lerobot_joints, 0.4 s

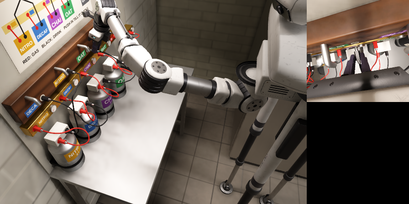R joints -28 109 80 70 -87 -89 -42, 914 -87 402, 41 1 -91, -1 -100 -2, 17. Torso joints 648. Base. Camera 356 671 987, 25 -64 -73, -95 -32 -4
{"j1.pos": -28.2, "j2.pos": 108.7, "j3.pos": 79.6, "j4.pos": 69.5, "j5.pos": -87.1, "j6.pos": -88.7, "j7.pos": -42.2, "grip.pos": 15, "t1.pos": 647.8, "forward.pos": 0.0, "left.pos": 0.0, "turn_left.pos": 0.0}

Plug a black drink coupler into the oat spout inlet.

{"j1.pos": -27.4, "j2.pos": 108.5, "j3.pos": 79.8, "j4.pos": 67.8, "j5.pos": -86.7, "j6.pos": -88.5, "j7.pos": -41.3, "grip.pos": 0, "t1.pos": 647.8, "forward.pos": 0.0, "left.pos": 0.0, "turn_left.pos": 0.0}
